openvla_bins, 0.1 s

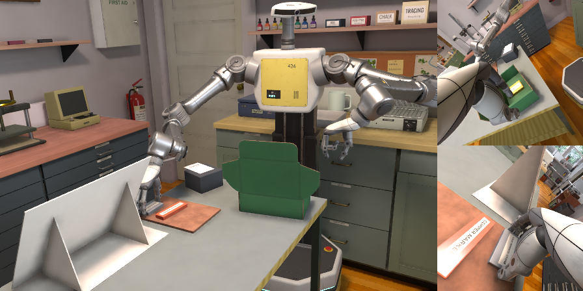R -247 219 1388, 5 95 30, -50 28 -82, 80, tips 11 2 134, 25 97 136, 6 98 135, -12 98 131. L 388 34 1284, -3 94 33, 89 18 -41, 15, tips 15 -29 134, 16 -73 136, 7 -47 80, -11 -43 71. Base. Camera 637, -5 -95 -30

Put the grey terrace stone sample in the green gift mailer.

129 114 126 128 123 126 160 128 128 128 128 128 128 128 127 128 128 128 128 128 128 128 128 128 128 37 128 128 128 128 128 128 128 128 128 128 128 128 128 128 128
